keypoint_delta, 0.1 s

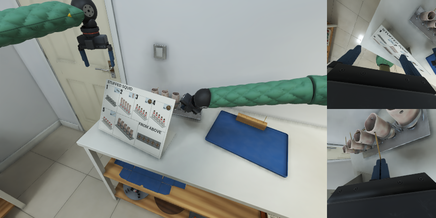R 114 511 643, -30 72 62, 78 56 -27, 1. L -298 262 655, 0 100 0, 100 0 0, 110. Base. Camera 636, 0 63 77, 100 0 0

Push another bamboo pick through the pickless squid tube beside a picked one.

R500500504506503499498498501 L500500500500500500500500500 B500500500
